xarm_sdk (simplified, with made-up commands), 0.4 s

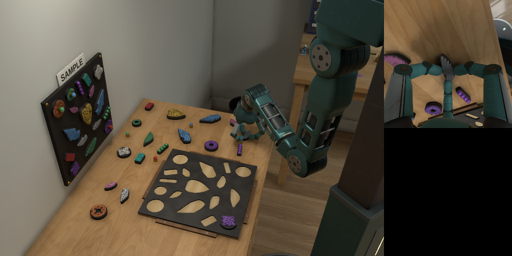R 416 -48 4, 0 0 -100, -92 38 0, 26, tips 0 -22 136, 19 11 136, -17 10 136. Base. Camera -417 723 906, 67 -43 -61, -54 -84 0
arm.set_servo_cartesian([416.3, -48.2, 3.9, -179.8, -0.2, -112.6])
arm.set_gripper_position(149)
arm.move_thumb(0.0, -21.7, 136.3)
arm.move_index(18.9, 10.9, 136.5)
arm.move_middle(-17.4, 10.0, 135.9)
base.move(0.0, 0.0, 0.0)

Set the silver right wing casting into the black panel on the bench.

arm.set_servo_cartesian([414.3, -44.1, 24.7, -179.8, 0.0, -112.4])
arm.set_gripper_position(61)
arm.move_thumb(0.0, -17.8, 134.3)
arm.move_index(13.4, 7.9, 133.5)
arm.move_middle(-13.9, 7.6, 133.8)
base.move(0.1, 0.0, 0.0)
